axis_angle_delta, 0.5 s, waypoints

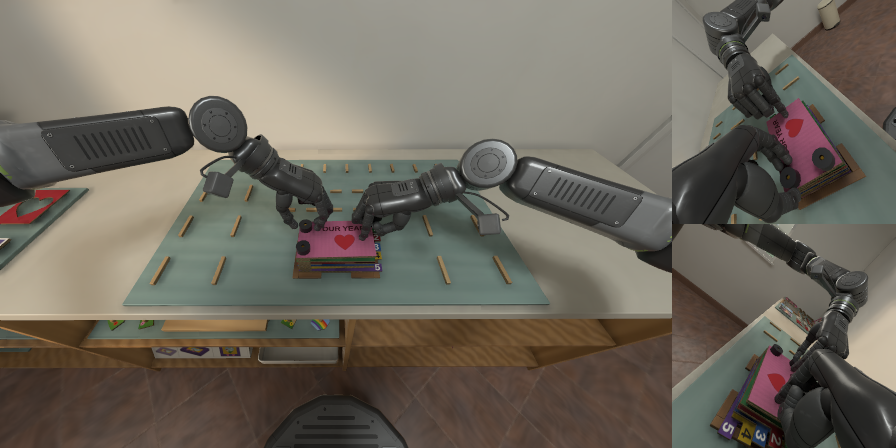R 463 -57 76, 0 35 -94, -1 94 35, 0, tips 21 44 80, 17 50 125, 6 43 74, -10 40 66, -22 39 60. L 491 62 81, 0 1 -100, -6 100 1, 31, tips 16 -24 124, 23 -70 126, 6 -70 125, -10 -40 61, -21 -39 55. Base. Head 0 36. Camera 189 0 420, 66 0 -75, 0 -100 0

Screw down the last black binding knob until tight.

right position: 0.0 0.0 -0.5; rotation: -0.96 0.25 0.13 0.3; thumb: 0.0 0.0 0.0; index: -0.2 0.5 0.1; middle: 0.0 0.0 0.1; little: 0.0 0.0 0.0
left position: 0.0 -0.1 0.0; rotation: 0.00 0.00 1.00 45.1; gripper: 3.1; thumb: 0.1 0.0 0.0; index: 0.0 0.1 -0.1; middle: 0.0 0.0 0.0; ring: 0.0 0.0 0.4; little: 0.0 0.0 0.3
base: 0.0 0.0 0.0
head: 0.0 -0.3
